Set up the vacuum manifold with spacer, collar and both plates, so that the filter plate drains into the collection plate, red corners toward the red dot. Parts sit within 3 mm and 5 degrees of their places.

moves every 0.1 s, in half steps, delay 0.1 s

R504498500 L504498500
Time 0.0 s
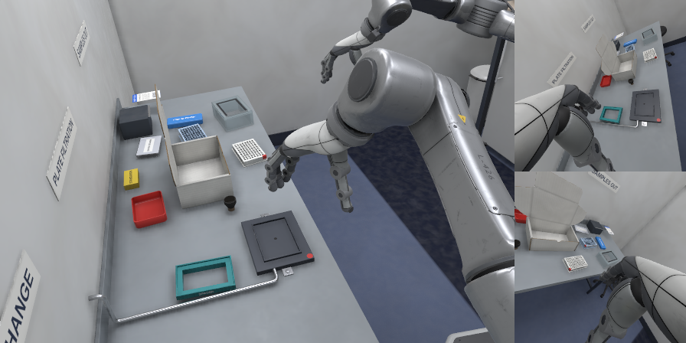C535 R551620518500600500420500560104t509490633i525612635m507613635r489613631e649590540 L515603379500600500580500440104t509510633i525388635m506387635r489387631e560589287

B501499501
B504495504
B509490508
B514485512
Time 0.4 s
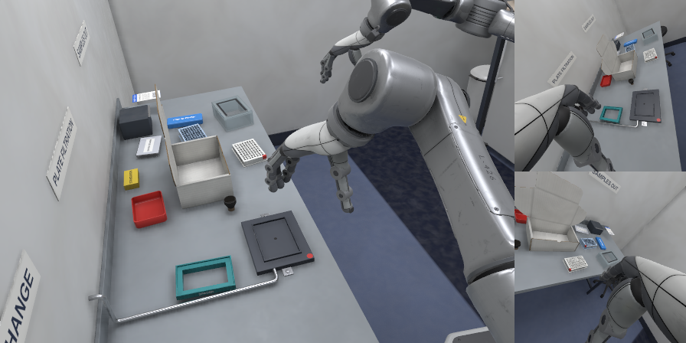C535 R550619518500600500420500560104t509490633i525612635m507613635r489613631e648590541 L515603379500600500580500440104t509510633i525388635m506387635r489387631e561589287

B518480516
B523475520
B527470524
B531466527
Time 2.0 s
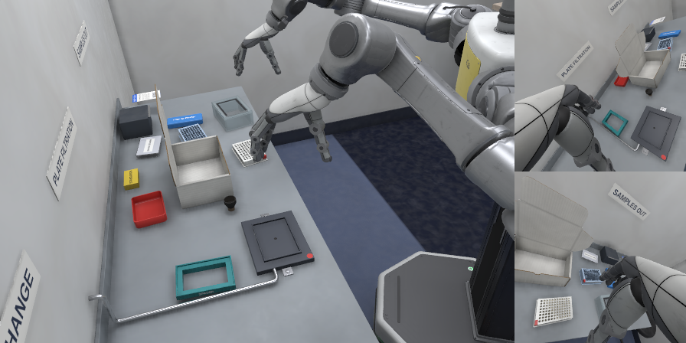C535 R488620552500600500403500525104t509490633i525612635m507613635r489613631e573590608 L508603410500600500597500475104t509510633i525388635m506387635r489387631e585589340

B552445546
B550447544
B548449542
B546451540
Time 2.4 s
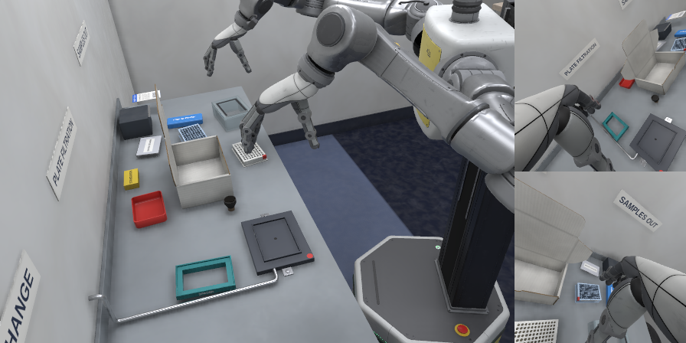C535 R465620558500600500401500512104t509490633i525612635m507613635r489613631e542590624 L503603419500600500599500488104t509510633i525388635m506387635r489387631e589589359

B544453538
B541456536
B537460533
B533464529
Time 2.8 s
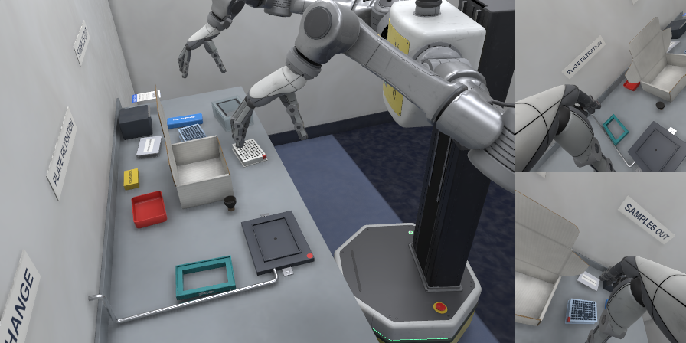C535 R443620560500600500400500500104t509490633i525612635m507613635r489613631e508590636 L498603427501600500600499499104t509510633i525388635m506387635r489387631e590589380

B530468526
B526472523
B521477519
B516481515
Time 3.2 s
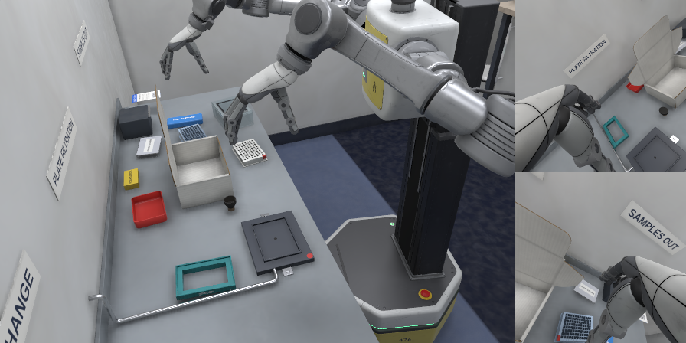C535 R431620560500600500400500494104t509490633i525612635m507613635r489613631e491590640 L494603431500600500600500506104t509510633i525388635m506387635r489387631e590589390

B512486511
B508491507
hold
hold
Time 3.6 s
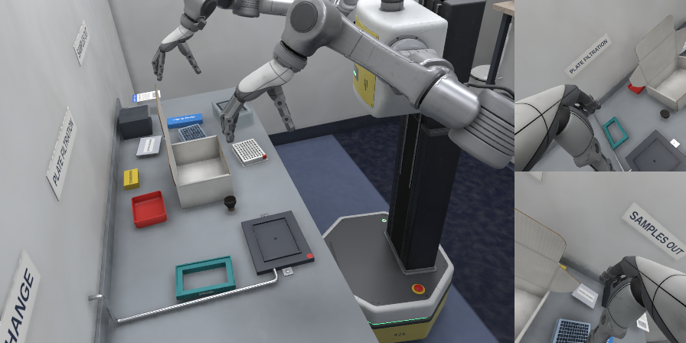C535 R427620560500600500400500491104t509490633i525612635m507613635r489613631e485590642 L493603433500600500600500508104t509510633i525388635m506387635r489387631e589589394

hold
hold
hold
hold
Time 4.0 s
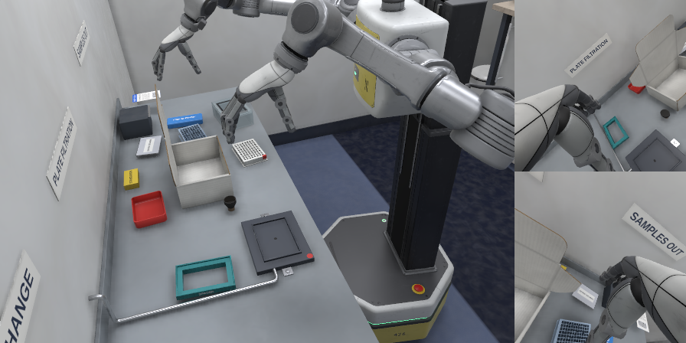C535 R428620560500600500400500491104t509490633i525612635m507613635r489613631e485590641 L493603432500600500600500508104t509510633i525388635m506387635r489387631e589589394

hold
hold
hold
Lt500502500i500498499m500499500
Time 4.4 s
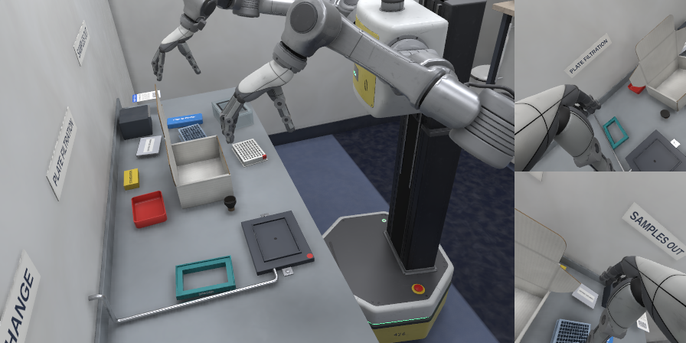C535 R427620560500600500400500492104t509490633i525612635m507613635r489613631e485590641 L493603432500600500600500508104t509510633i525388635m506387635r489387631e589589394

Lt499509497i500488495m500493497r500497499
Lt498519490i500479487m500484490r500492495
Lt497524485i500475480m500476483r500482488
Lt498520486i500481482m500478482r500475481
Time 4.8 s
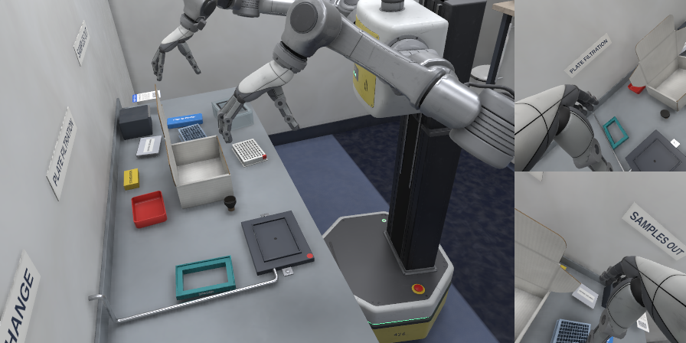C535 R427620560500600500400500492104t509490633i525612635m507613635r489613631e485590641 L493603432500600500600500508104t507523627i525373627m507377629r489382628e589589394

Lt499512490m500488488r500482485
Lm500493492
Lr500495494
Li500501501m500499500r500498499
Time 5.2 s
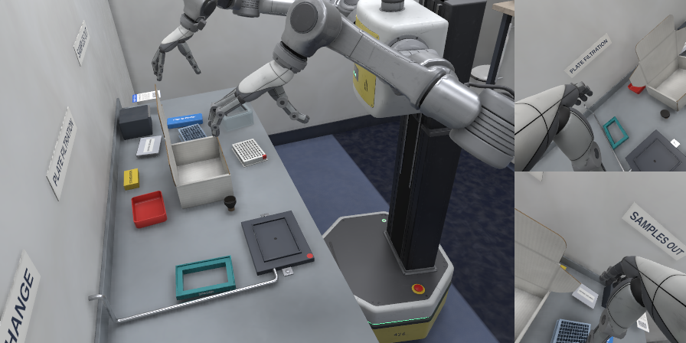C535 R427620560500600500400500492104t509490633i525612635m507613635r489613631e485590641 L493603432500600500600500508104t506539615i525358612m507359613r488361612e589589394

L494514498t500497502i500505505m500504505r500503503
L478540491i500506505
L461570484500498500500t500496503m500504504
L451588476500496500500t500497502m500502501
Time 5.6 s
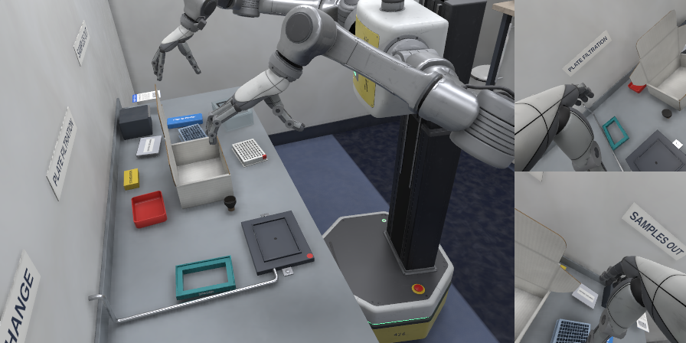C535 R428620560500600500400500492104t509490633i525612635m507613635r489613631e485590641 L490608431501600500600499508104t506537616i525363617m507362617r489362613e589589394

L447600475t499493505i500504503m500503501
L447602471500496502500t500499500i500500501m500501500e478488503
L447604471i500499500e462554492
L443604473500496504500m500499500e445606489
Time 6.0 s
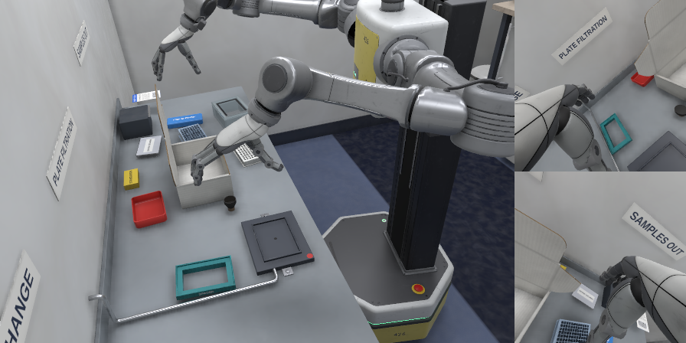C535 R427620560500600500400500492104t509490633i525612635m507613635r489613631e485590641 L479628425502600500599498511104t506533619i525365619m507364618r489363614e587585395

L441606475
L441606475498496502500
L445606475
L445606475498496502500
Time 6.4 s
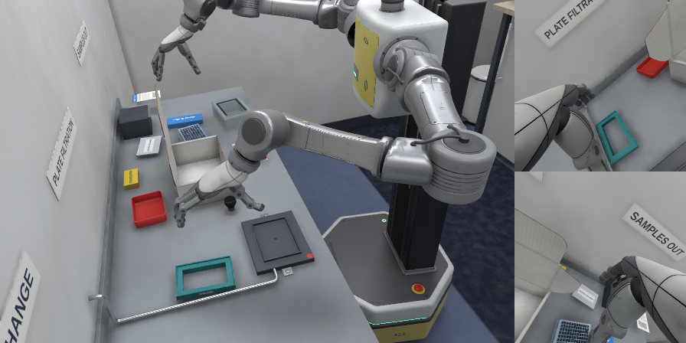C535 R427620560500600500400500492104t509490633i525612635m507613635r489613631e485590641 L465653418501600500599499514104t506534618i525363618m507363618r489363614e575610394

L447604477
L451600478
L461588482498498502500
L473572487498496502500
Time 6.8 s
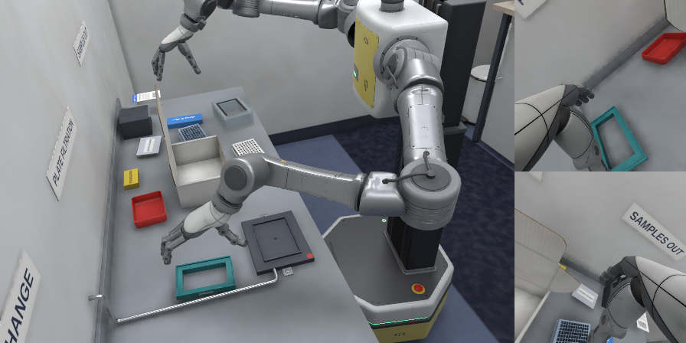C535 R427620560500600500400500492104t509490633i525612635m507613635r489613631e485590642 L456671413501600500599499515104t506534618i525363618m507363618r489363614e569623396

L486548495
hold
hold
hold
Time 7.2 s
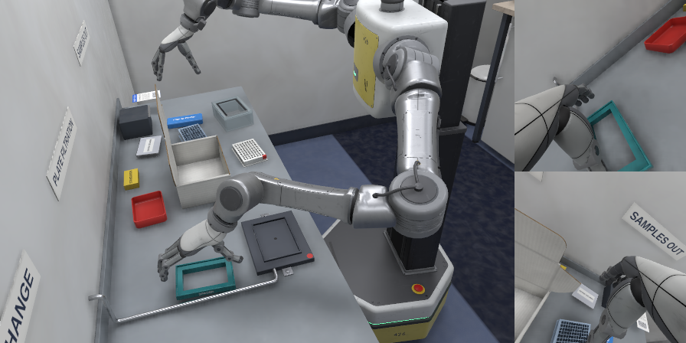C535 R427620560500600500400500492104t509490633i525612635m507613635r489613631e485590642 L453680412500600500599500516104t506534618i525363618m507363618r489363614e566630399

L502498502
hold
hold
L504496504
hold
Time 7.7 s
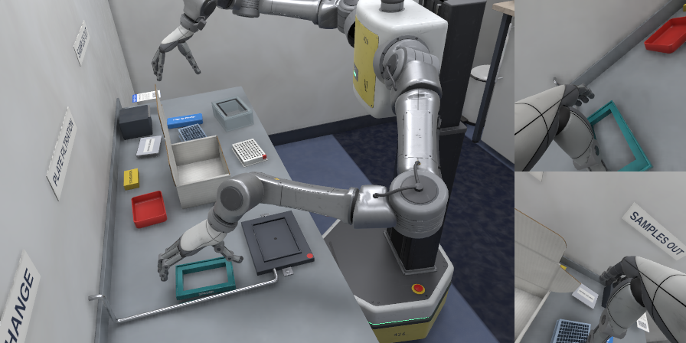C535 R427620560500600500400500492104t509490633i525612635m507613635r489613631e485590642 L453680412500600500599500516104t506534618i525363618m507363618r489363614e566631399

hold
hold
L500508500
L500520500t500498501i500503502m500502501r500501501
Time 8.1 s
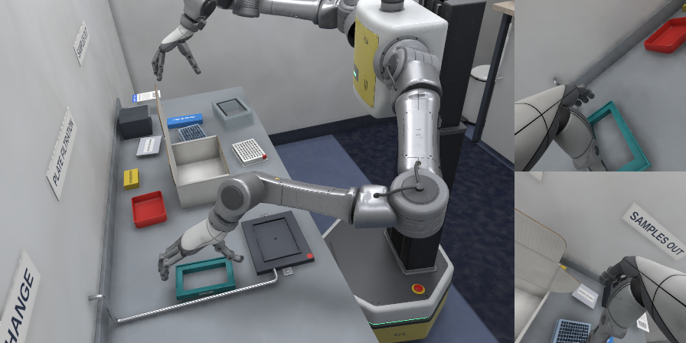C535 R427620560500600500400500492104t509490633i525612635m507613635r489613631e485590641 L454680412500600500599500516104t506534618i525363618m507363618r489363614e566631399

L500528500t500496506i500506505m500505505r500504504
L500528502t500495506
L500524502t500494505i500505504m500505504r500504504
L502520502t501495502i500505504m500506504r500505504
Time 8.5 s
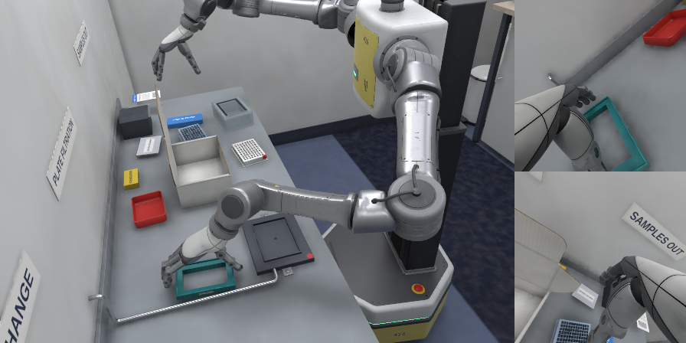C535 R427620560500600500400500492104t509490633i525612635m507613635r489613631e485590641 L453686412500600500599500516104t507529624i525369623m507368623r489367618e566634400

Li500505504m500505504r500505504
L502502502t500500501i500505504m500505504r500505504
Lt500503498m500505503r500505504
Li500501500m500505504r500505504
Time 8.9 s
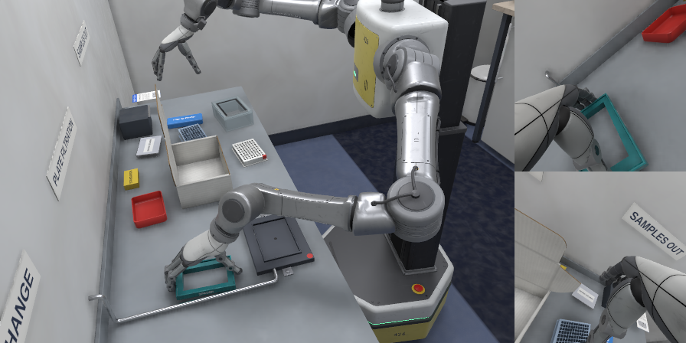C535 R428620560500600500400500492104t509490633i525612635m507613635r489613631e485590641 L453688412500600500599500516104t507529625i525374627m506374627r489373623e566635401

Lt500499500i500503501m500501500r500506504
Lt500490505i500506502m500500499r500505503
Lt500483508i500509504m500502499
Lt499484507i500510504m500504501r500504501
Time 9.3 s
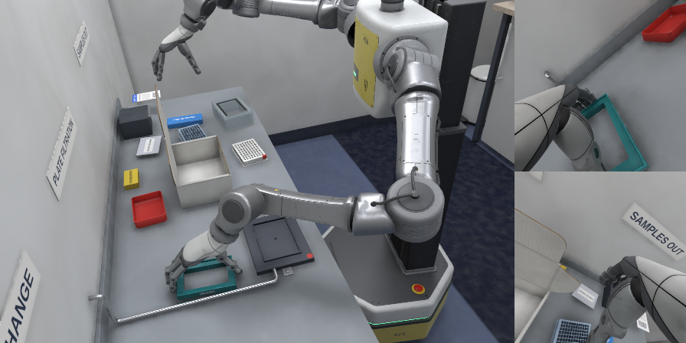C535 R427620560500600500400500492104t509490633i525612635m507613635r489613631e485590641 L453688412500600500599500516104t507527625i525376628m506376628r489377626e566635401

Lt499486506i499511504m500506502r500505502
Lt499484506i499511504
L502494502t499483507i499510504m500504501r500503501
L504476504t499482507i500509504r500503501
L508454506500504502500t499483507
L523442513500520502500t499483506
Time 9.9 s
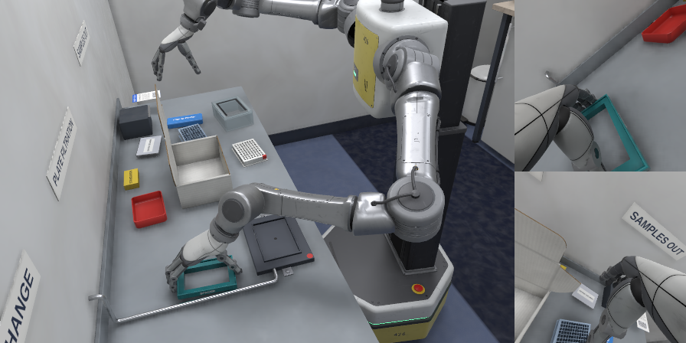C535 R427620560500600500400500492104t509490633i525612635m507613635r489613631e485590641 L453687412500600500599500516104t507527626i525378629m506378628r489378626e566635400

L537448522500538500500t498490503i499507502m500502501r500502501
L551462530500550500500t498495501m500502501
L558474533502554500500t498514494i500493498m500496500r500500501
L541486524502538500500t499511495i501495500m500499502r500503502
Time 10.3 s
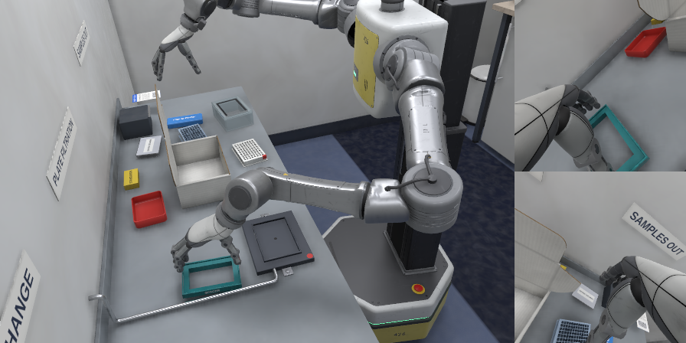C535 R428620560500600500400500492104t509490633i525612635m507613635r489613631e485590642 L459677416500600499600500494104t509510632i524388632m506381630r489381628e572624396

Lt499506497m500501503r500504503
Lt500501499i500503502m500504503r500505503
L500498502500500500500t500498500i500505503m500505503r500505502
Li500496498m500497498r500493496
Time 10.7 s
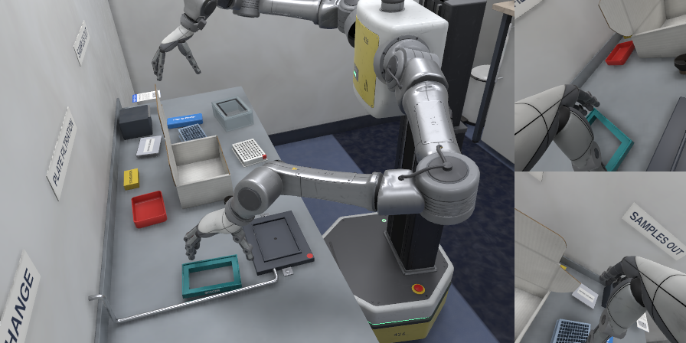C535 R427620560500600500400500492104t509490633i525612635m507613635r489613631e485590641 L464675419500600500597500478104t508519628i525383632m506381632r489385631e575619395

Lt500503498i500491494m500492495r500490493
Lt499508497i500493494m500490492r500486491
Lt499512495i500488490m500490492r500488491
L502498502t499508497i500490492m500492494
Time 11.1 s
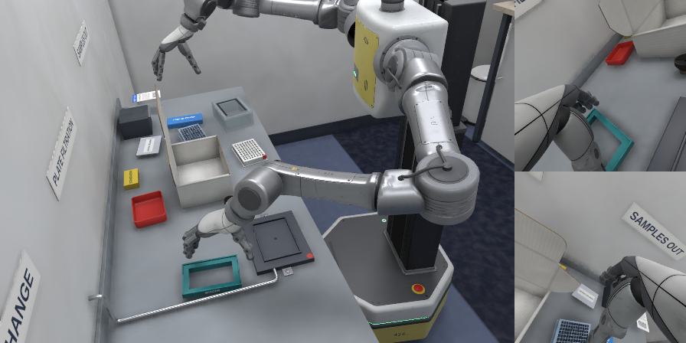C535 R428620560500600500400500492104t509490633i525612635m507613635r489613631e485590642 L464675419499600500597501477104t507522627i525378630m507376628r489377625e575618395

Lm500494496r500494496
hold
hold
hold
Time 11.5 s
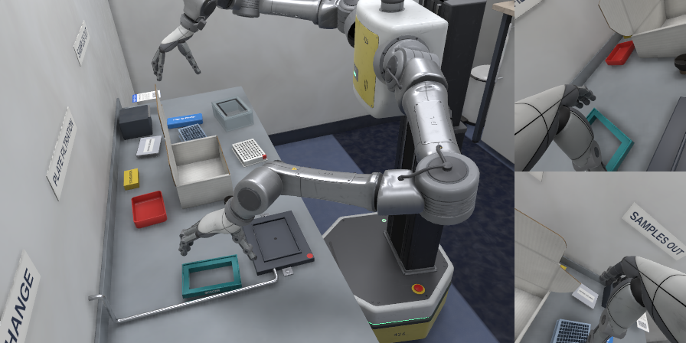C535 R427620560500600500400500492104t509490633i525612635m507613635r489613631e485590641 L464675419500600500597500477104t507527626i525368622m507367622r489367618e575618395

hold
L492498492500486500500t500505495i500498498m500499498r500499498
L479498483500472500500t499508492i500496496m500496496r500496496
L469504477500462500500m500496497
L467510478500460500500
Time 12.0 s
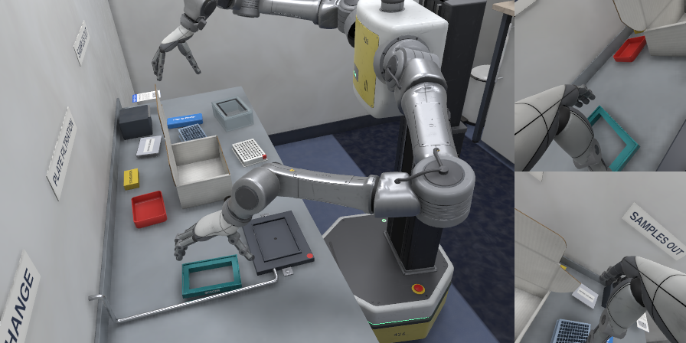C535 R427620560500600500400500492104t509490633i525612635m507613635r489613631e485590641 L460676416500600500600500494104t506532620i525365618m507364619r489364615e573622396

L477518483498464500500
L488518491498470500500
L496512498
L500502500498494500500
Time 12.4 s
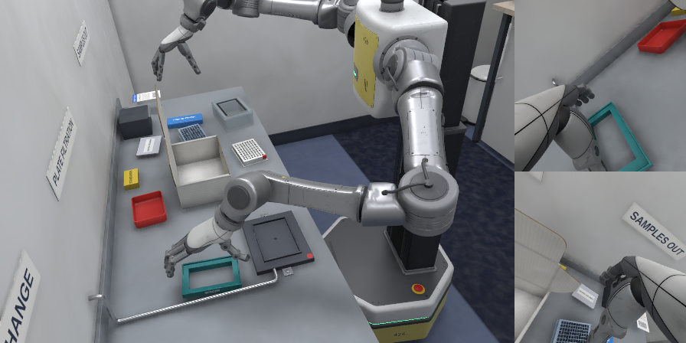C535 R427620560500600500400500492104t509490633i525612635m507613635r489613631e485590641 L457680413500600500599500514104t506535618i525364618m507363618r489363614e569629398

L502498502
hold
hold
hold
L504510502
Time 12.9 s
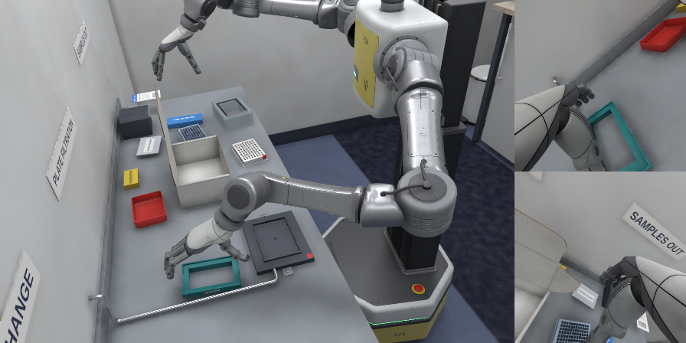C535 R427620560500600500400500492104t509490633i525612635m507613635r489613631e485590642 L457680413500600500599500515104t506535618i525364618m507363618r489363614e569629398

L504522502500500502500t500498501i500501501m500502502r500502502
L502532502t500496506i500504504m500505505r500505504
L500530500t500496506m500506505r500505504
L502528502t500495505i500504504m500506504r500505504
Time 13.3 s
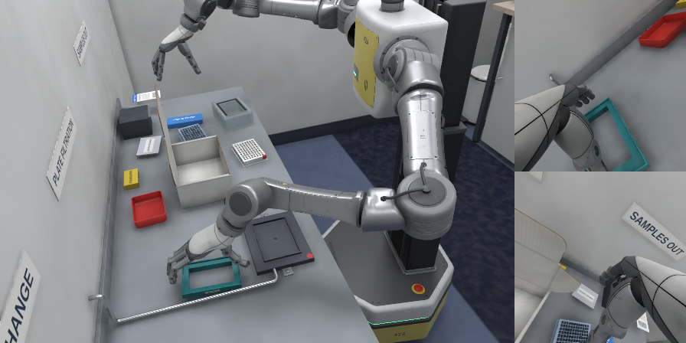C535 R427620560500600500400500492104t509490633i525612635m507613635r489613631e485590641 L457685413500600500599500515104t506532622i525366620m507366622r489366617e570632398

L502520502500500500500t501494503i500505504m500506504r500505504
L502510502i500505504m500505504r500504504
L502502502t500498501i500505504m500505504r500505504
Lt500502499i500501500m500501500r500505504
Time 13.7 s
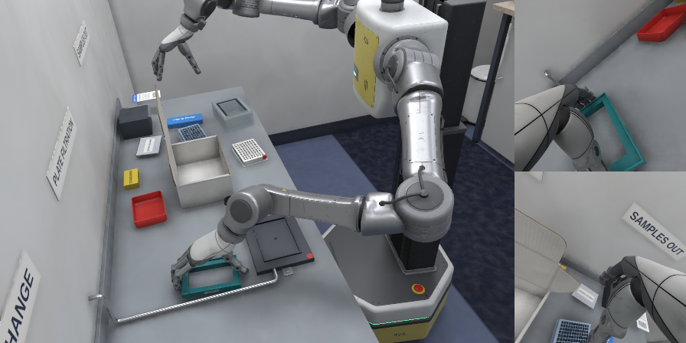C535 R428620560500600500400500492104t509490633i525612635m507613635r489613631e485590641 L457688413500600500599500515104t507528625i525371624m507372626r489372622e570634399

Lt499496502i500503501m500502499r500505503
Lt499489505i500506502m500503500r500502501
Lt499484507i500507503m500504501r500503501
Lt499485506
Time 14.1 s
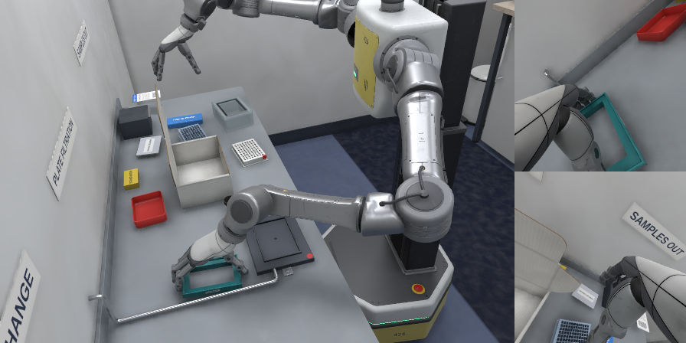C535 R427620560500600500400500492104t509490633i525612635m507613635r489613631e485590641 L457689413500600500599500515104t507526626i525373625m507374626r489374624e570635399

Lt499485506i500507503m500505502
Lt499485506
Lt498486505
L502498502t498485505
L502492502t498485506
L502484502t498486505i499507503
L502474502t498486505
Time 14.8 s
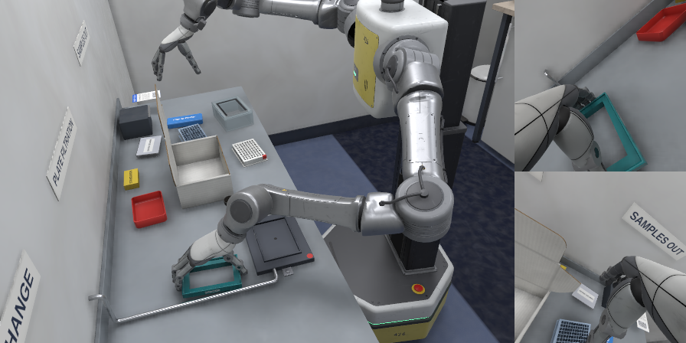C535 R427620560500600500400500492104t509490633i525612635m507613635r489613631e485590641 L457688413500600500599500515104t507525626i525374625m507374627r489374624e570634399

L502466502t498486505
L502462502t498487505m500505501
L502466502t498487505
L502480502t498486505i500507503
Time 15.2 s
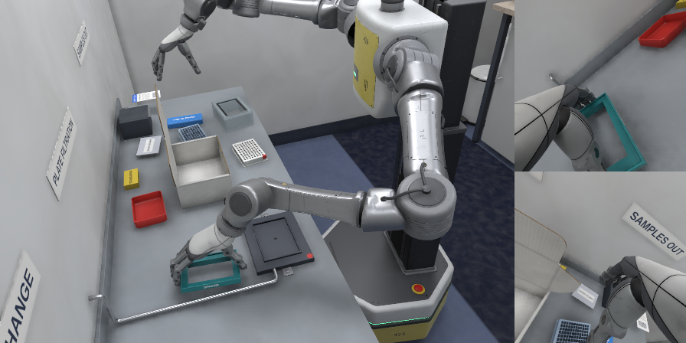C535 R427620560500600500400500492104t509490633i525612635m507613635r489613631e485590642 L457683413500600500599500515104t507525626i525374626m507374627r489374624e570631398

Lt498486505
Lt498486505
Lt498486505
Lt498486505
Lt498486505
L502494502t498487505
Lt497487505
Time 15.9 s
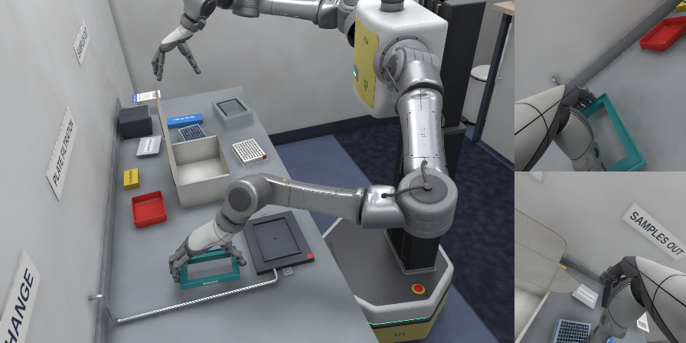C535 R427620560500600500400500492104t509490633i525612635m507613635r489613631e485590642 L457681413500600500599500515104t507525626i525374626m507374627r489374624e570630398

Lt497487505
Lt497486505
Lt497486505i499506502
Lt497486505
L506488506500508500500t497486505
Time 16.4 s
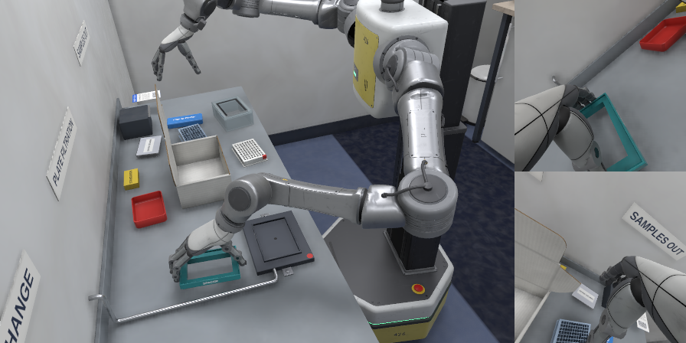C535 R427620560500600500400500492104t509490633i525612635m507613635r489613631e485590642 L457681413500600500599500515104t507525626i525374626m507374627r489374624e570630398

L517476511500522500500t497486505
L531470521500538500500t497486506i500506503
L547474530500550500500t497486505
L558482535500556500500t497486505
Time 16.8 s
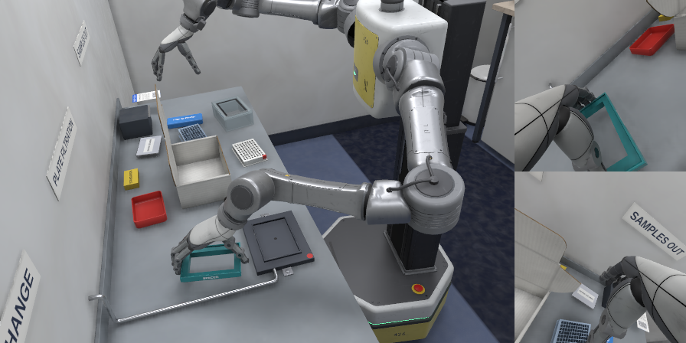C535 R427620560500600500400500492104t509490633i525612635m507613635r489613631e485590642 L461677415500600500600500496104t507525627i525374626m507374627r489374624e574622395

L562486539500558500500t497486505
L564490539502560500500t497487504m500506502
L564494541502560498500t497487505
L562496539502560498500t497486505
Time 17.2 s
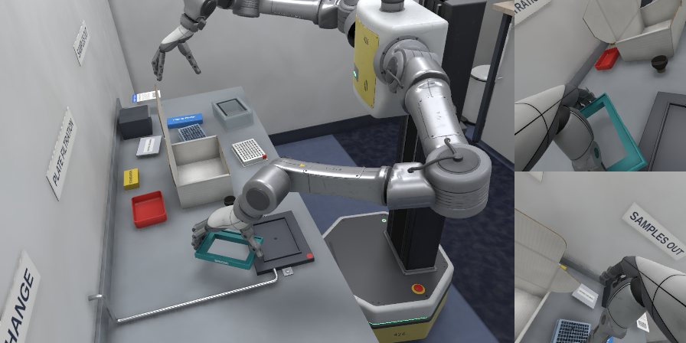C535 R427620560500600500400500492104t509490633i525612635m507613635r489613631e485590642 L473675423499600500590501456104t507525626i525374626m507374627r489374624e581610393

L562498539500560498500t497486505
L564500539500560500500t497484506
L564502541502560498500t497485506i500507503m500506502
L562504539502558498500t497485506
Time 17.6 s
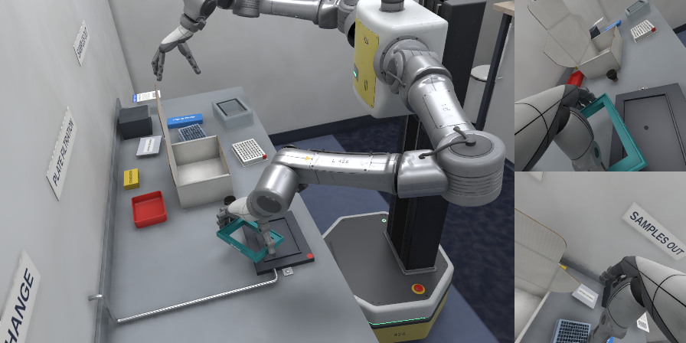C535 R427620560500600500400500492104t509490633i525612635m507613635r489613631e485590641 L485675431499600499564500423104t507525626i525374626m507374627r489374624e584606393

L560510537502556498500t497484506
L550516532500550498500t499485503i499513507m500511506r500502501
L537522524500540498500t499485501i499512506
L521518515500526498500t499507496i500498501m500499502r500499500
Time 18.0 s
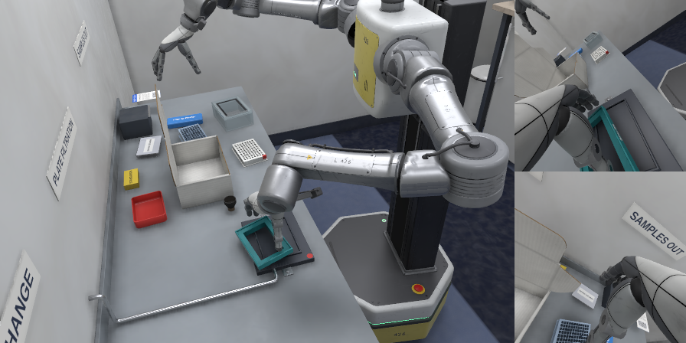C535 R428620560500600500400500492104t509490633i525612635m507613635r489613631e485590641 L495677437499600500535500406104t509510633i525382630m507382630r489377625e584609393

Lt499506499i500492497m500495499r500502502
Lt499509499i501494498m500498500r500504503
L504498502500500500500t500501501i500503503m500505503r500505503
Lt500498502i500504503m500505503r500505503
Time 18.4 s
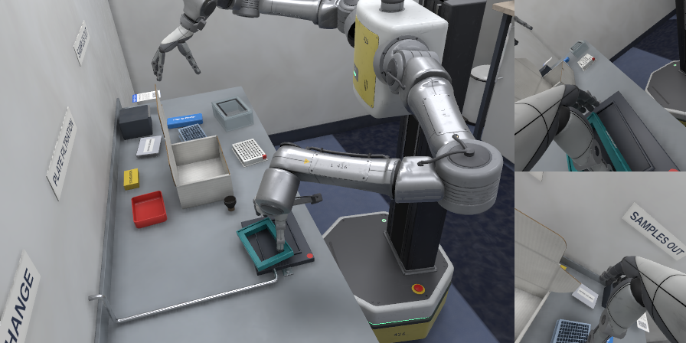C535 R427620560500600500400500492104t509490633i525612635m507613635r489613631e485590641 L497679439500600500524500403104t509511632i525381631m507382633r489379627e583612393

Lt500496502i500504503m500505502r500505503
Li500506502m500505500r500505502
Lt500503498i500500499m500497498r499500500
Lt499509496i500494497m500492497r500495497
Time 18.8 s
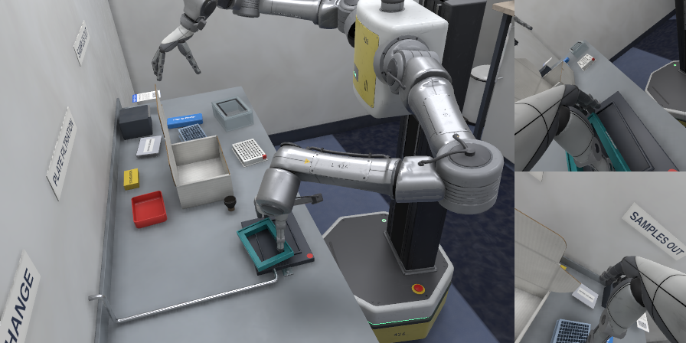C535 R427620560500600500400500492104t509490633i525612635m507613635r489613631e485590641 L497679439500600500524500403104t509509633i525387635m507389635r489385631e583612393

Lt499511494i500489494m500488495r500491495
Lt499512494i500488493m500488493r500489493
Lt498513494i500489492m500490492r500490493
Lt499512494i500489492m500490492r500490492
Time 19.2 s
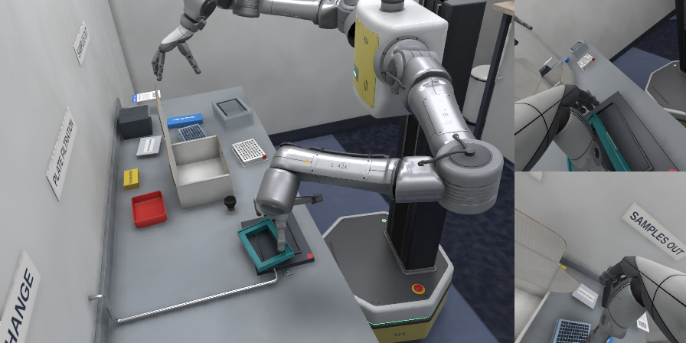C535 R427620560500600500400500492104t509490633i525612635m507613635r489613631e485590641 L497680439500600500524500403104t508521627i525377628m507376629r489376625e583612393

Lt499508496m500493494r500493494
hold
Lt500501499m500498499r500498499
hold
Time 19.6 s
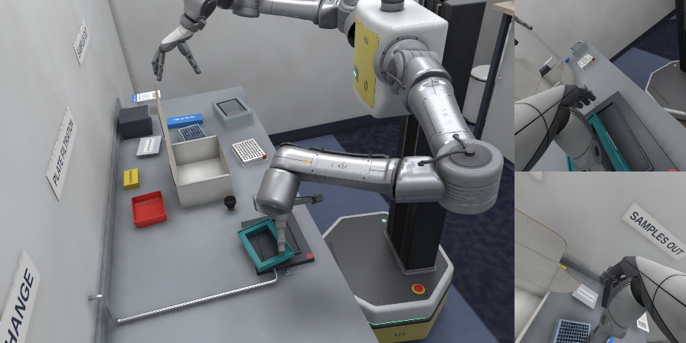C535 R427620560500600500400500492104t509490633i525612635m507613635r489613631e485590641 L497680439500600500524500403104t506531622i525368622m507368622r489367618e583612393

hold
R521498529 L502478502
R543498558 L502462502
R560498585 L504466504
R569498597
